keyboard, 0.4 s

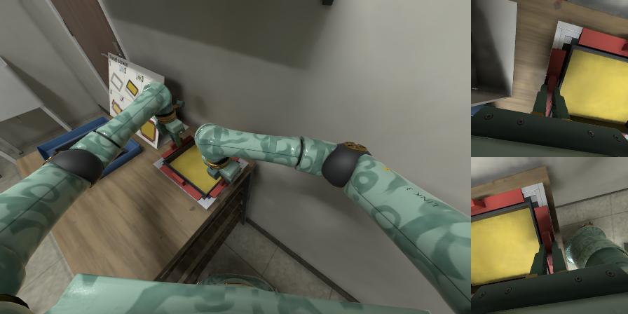R -33 470 291, 10 99 13, 79 0 -62, 11. L -245 471 464, 0 100 0, 79 0 -61, 11. Base. Camera 523, 0 77 63, 100 0 0

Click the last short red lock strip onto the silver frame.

R> f8 x11 L> f8 x11
